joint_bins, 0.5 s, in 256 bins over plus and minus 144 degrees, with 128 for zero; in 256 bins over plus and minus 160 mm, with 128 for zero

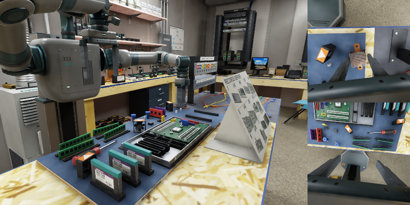R joints 109 19 -72 127 -61 97 -67, 361 -29 255, 0 0 -100, 0 -100 0, 128. L joints 110 86 -113 122 89 -87 46, 426 501 37, 0 0 -100, -19 98 0, 64. Torso joints 634. Camera 993 -475 325, -61 75 -24, 78 63 0

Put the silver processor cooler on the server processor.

128 128 128 128 128 128 128 255 128 128 128 128 128 128 128 86 128
